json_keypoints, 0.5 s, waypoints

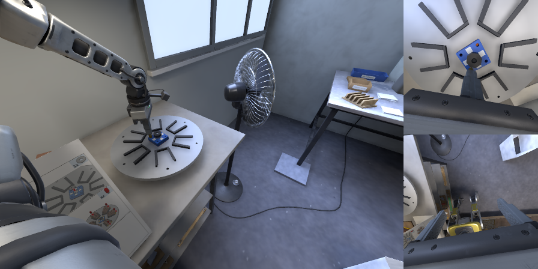R 375 -150 1285, 0 0 -100, 0 -100 0, 110. L 413 432 985, 0 0 -100, -81 -59 0, 0. Base. Head 28 41. Camera 114 39 1351, 67 36 -65, 47 -88 0
{"right": {"points": [374.8, -149.8, 1404.9, 374.9, -84.7, 1284.9, 374.8, -214.7, 1284.8]}, "left": {"points": [413.4, 431.6, 1104.9, 405.3, 425.8, 984.9, 421.5, 437.6, 984.9]}, "base": [0.0, 0.0, 0.000], "head": [0.490, 0.708]}

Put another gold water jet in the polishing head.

{"right": {"points": [375.3, -149.0, 1405.7, 375.3, -84.0, 1285.7, 375.3, -214.0, 1285.7]}, "left": {"points": [301.5, 465.2, 1127.6, 291.3, 450.8, 1007.6, 311.4, 479.5, 1007.6]}, "head": [0.489, 0.707]}
